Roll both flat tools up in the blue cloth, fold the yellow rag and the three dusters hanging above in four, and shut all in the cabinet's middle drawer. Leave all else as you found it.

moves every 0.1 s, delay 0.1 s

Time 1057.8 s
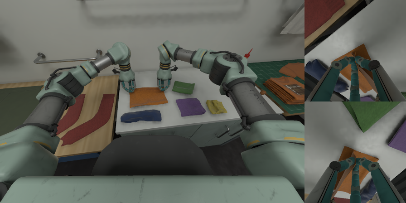C553 R518624374500599489507489401000t500492648i505504647m495504648e563556327 L464623370501599489493511599000t500507648i504494648m494495648e420570321 E500552

R500514504 L499515504497500500500
R500511502498500500500 L499511503498500500500
R500508501 L500507501
L500504500
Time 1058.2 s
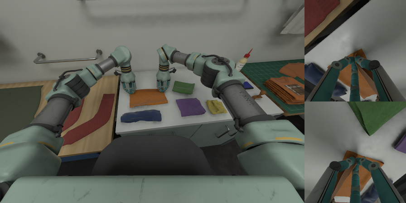C553 R518628376501599485507485401000t500491648i505504647m495504648e559558327 L464628372501599485493515599000t500507648i504494648m494495648e423572321 E500552

hold
L501499499500500500500
hold
hold
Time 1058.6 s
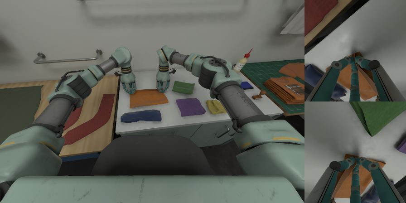C553 R518629376501599485507485401000t500491648i505504647m495504648e557559327 L464629372501599485493516599000t500507648i504494648m494495648e424573322 E500552

L500499498
R501499498499500500500 Lt500505499i506500500m497500499
hold
Lt500505499i505500500m498500499
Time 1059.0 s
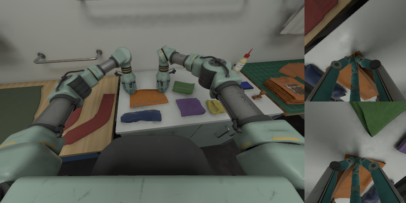C553 R518630376501599485507485401000t500491648i505504647m495504648e557559327 L464630372501599484493516599002t500510648i506495647m493495647e424573322 E500552

Lt500505499i501500499
Lt500506499
Lt500506499
Lt500506499
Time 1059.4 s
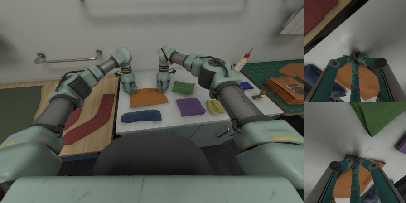C553 R518630376501599484507484402000t500491648i505504647m495504648e557559327 L464630372501599484493516599008t500516647i508495647m492495647e424573321 E500552

Lt500507499
Lt500509500
Lt500510501
Lt500511501
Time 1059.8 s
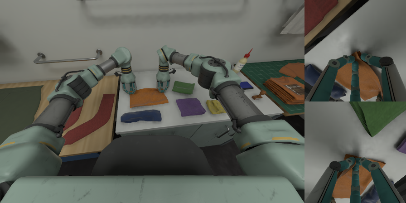C553 R518630376501599484507484402000t500491648i505504647m495504648e557559327 L464630372501599484493516599015t500528646i508495647m492495647e424573321 E500552

Lt500511501
Lt500511500
Lt500508500
Rt500504496i495497496m506495495
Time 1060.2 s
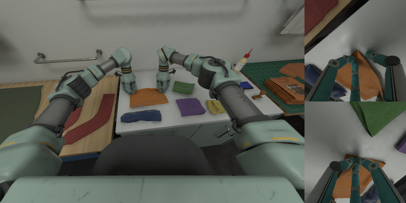C553 R518630376501599484507484402000t500491648i505504647m495504648e557559327 L464630372501599484493516599024t500541647i508495647m492495647e424573321 E500552

Rt500495499i504502500m495502500 Lt500502500
Rt500495499
Rt500495499i502501500m497501500
Rt500494499m500500499
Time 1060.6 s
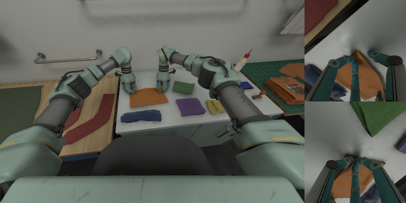C553 R518630376501599484507484402007t500486647i508505647m491505648e557559327 L464630372501599484493516599025t500543647i508495647m492495647e424573322 E500552

Rt500494499
Rt500494499
Rt500493500
Rt500491500
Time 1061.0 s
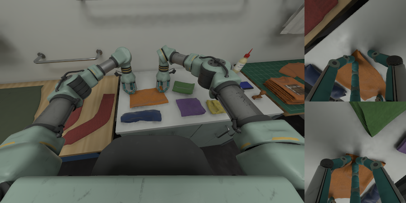C553 R518630376501599484507484402011t500479646i508505647m492505647e557559327 L464630372501599484493516599025t500543647i508495647m492495647e424573321 E500552

Rt500491501
Rt500490501
Rt500490500
Rt500490500
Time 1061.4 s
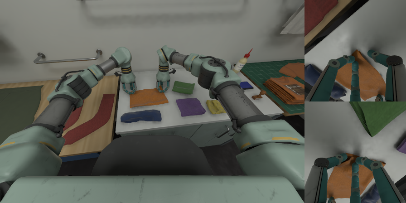C553 R518630376501599484507484402020t500465647i508505647m492505647e557559327 L464630372501599484493516599025t500543647i508495647m492495647e424573321 E500552

Rt500492500
Rt500495500
hold
Rt500498499
R503498499 L500497499
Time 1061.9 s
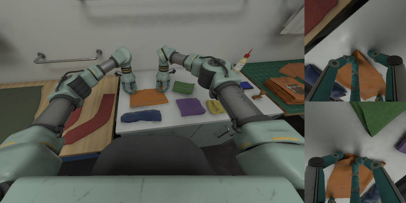C553 R518630376501599484507484402026t500457647i508505647m492505647e557559327 L464630372501599484493516599025t500543647i508495647m492495647e424573322 E500552

R507497500 L499494499
R512496502 L498489500
R516494503t500501501 L496484500
R516492502502502500500 L496481500500501500500
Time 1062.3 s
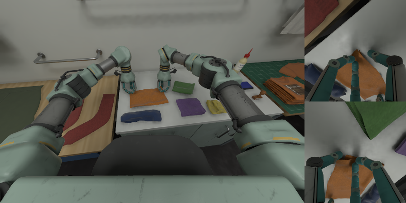C553 R521629377501599484507484402026t500456646i508505647m492505647e558559327 L463627372501599484493516599025t500543647i508495647m492495647e424571322 E500552

R513490499505505501500 L496481500501503500500
R509488494508508502500 L499482499501506499500
R506487489509510502500 L500484498502508499500
R505486485509510502500 L501485498503510498500
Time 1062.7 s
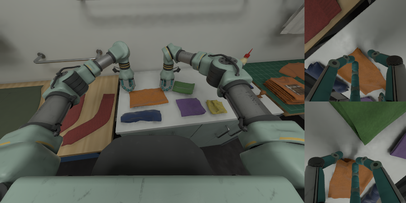C553 R524626377499600491500491400026t500457647i508505647m492505647e568557326 L462622372501599485498515599025t500543647i508495647m492495647e422568322 E500552

R504486483509510502500 L501486499503511498500
R503486482509510502500 L501487499503511498500
R502487483508511502500 L501488499503511498500
R501488483505512502500 L502489499503511499500
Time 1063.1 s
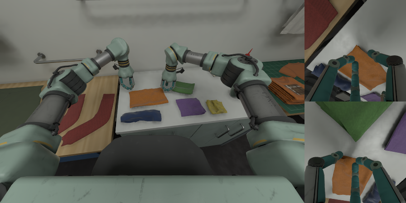C553 R525622372497600500490500400026t500457647i508505647m492505647e577556325 L463619373501599488509512599025t500543647i508495647m492495647e421567322 E500552

R500488484503513502500 L503489499503512499500
R499489484502514502500 L503490499503511499500
R498489484502514502500 L504491499503511498500
R497489483501514502500 L505492499503511498500
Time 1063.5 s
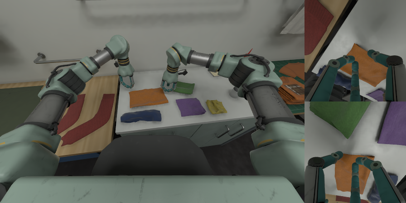C553 R525619367495600505474504404026t500457647i508505647m492505647e585555322 L464615373502600491523508597025t500543647i508495647m492495647e420567322 E500552

R496489483501514502500 L506493499503511498500
R495489482501514502500 L507493499503511498500
R494489482501514502500 L508494499503511498500
R493490482501513501500 L509495500503511498500
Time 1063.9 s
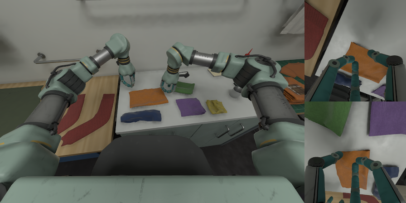C553 R523615362494600508459504409026t500457647i508505647m492505647e588555321 L466613373503600494535505593025t500543647i508495647m492495647e421567322 E500552

R493491484501512501500 L509496500503510499500
R494492486501510501500 L508497500502508499500
R495494489501507501500 L507498499502506499500
R497496492500504501500
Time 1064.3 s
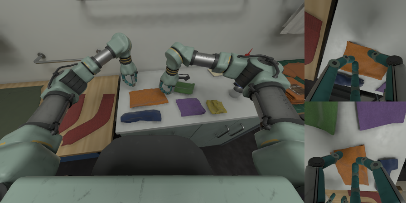C553 R521613358494599509449505414026t500457647i508505647m492505647e588555321 L468613374504600496544502590025t500543647i508495647m492495647e422568322 E500552

R498498495500502500500
hold
hold
hold
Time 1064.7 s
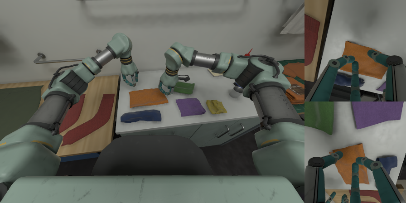C553 R521613357494599510446505416026t500457647i508505647m492505647e588555321 L469613374504600497546501589025t500543647i508495647m492495647e422568322 E500552

R500498499
R499498499 L498498498 B500500499
R496498500500499500500 L496498498 B500500496
R493499500 L492498497500499500500e499504499 B500500493
R490499501500498500500 L489499496500498500500 B500501490
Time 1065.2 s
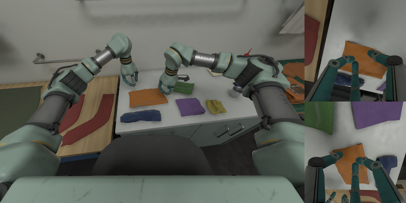C553 R520613357494599510446505416026t500457647i508505647m492505647e588554321 L469613374504600497546501589025t500543647i508495647m492495647e422568322 E500552

R488499501500497500500 L486499495500497500500 B500501488
R485499501500496500500 L483499495500496500500 B500501485
R482499501500496500500 L480498494500495500500 B500501483
R480498501500495500500 L478498493500495500500 B499501481
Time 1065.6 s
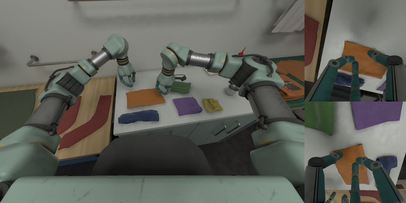C553 R517613357494599509449505414026t500457647i508505647m492505647e585555323 L465613373504600497543501590025t500543647i508495647m492495647e418570321 E500552

R478498501500495500500 L475498492500495500500 B499501480
R476498501500494501500 L474498490500495500500 B500501478
R475499501501494501500 L473498489500494500500 B500501477
R474499502501494500500 L472499489500494501500 B500501476
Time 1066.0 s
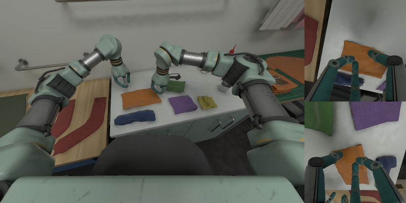C552 R508613355493599509452504412026t500457647i508505647m492505647e576555319 L456613369505600497540501592025t500543647i508495647m492495647e408570318 E500552

R474499500500494500500 L471499489500494501500 B500502476
R474498499500494500500 L471499488500494500500 B500502476
R474499499500494500500 L471499488500494500500 B499501476
R475498499500494500500 L473499487500494500500 B499501477
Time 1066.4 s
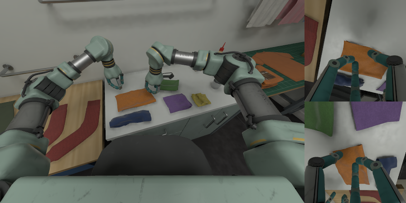C552 R499614355492599508458504409026t500457647i508505647m492505647e568554320 L446614365505600498534501594025t500543647i508495647m492495647e399570313 E500552

R476498498500494500500 L476497487500494500500 B500501478
R478498498500495501500 L477498487500494500500 B500501479
R479499498501495501500 L478498489500495500500 B500501481
R482499498501496500500 L481499489500496500500 B500501483
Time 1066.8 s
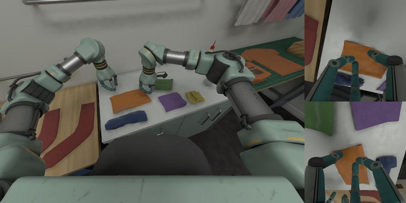C552 R494616355492599508466504406026t500457647i508505647m492505647e564556322 L440616360505600498525501597025t500543647i508495647m492495647e395572306 E500552

R483498497501496500500 L483498490500496500500 B500501485
R486499498500497500500 L486498491 B500501487
R489499498500497500500 L489498493500497500500 B500501490
R492499498 L492498494 B500500493
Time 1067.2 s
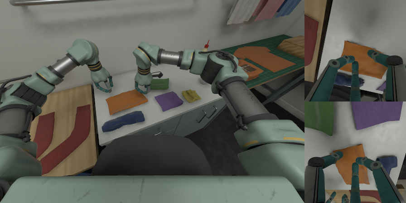C552 R487616354491599508470505405026t500457647i508505647m492505647e558556323 L433616357505600498521501598025t500543647i508495647m492495647e390571301 E500552

L495499496 B500500496
hold
hold
hold
hold
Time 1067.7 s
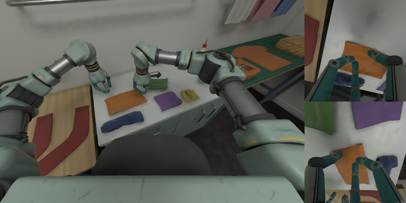C552 R485616354491599507472505404026t500457647i508505647m492505647e556556323 L431616356505600498519501598025t500543647i508495647m492495647e388571300 E500552

R499499497500501500500 L502498499500502500500
R497499494500503501500 L503498500500504500500
R493499490500506501500 L505499501499507500500
R489499487501509501500 L507499501499510499500
R486499485501511501500 L508500502498512499500
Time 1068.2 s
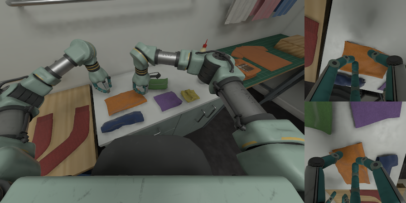C552 R484616352491599508468505405026t500457647i508505647m492505647e555557323 L432616356505600497524501597025t500543647i508495647m492495647e390571301 E500552

R485500484501513502500 L509500502499514499500
R484500483500514502500 L509501502498515499500
R484501483500514502500 L510501502499516499500
R484502484500514502500 L510502502498516499500
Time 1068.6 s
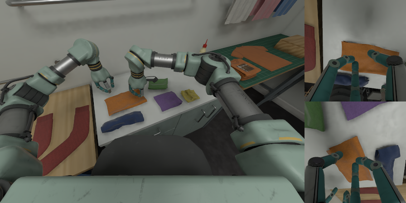C552 R479616348491599510455505411026t500457647i508505647m492505647e552558323 L434617357506600494539503592025t500543647i508495647m492495647e393572303 E500552

R485502485500514502500 L510502502498515499500
R484502487501514502500 L510503502498515499500
R484502488501514502500 L510503502499515499500
R484503489500514502500 L510504502499516499500
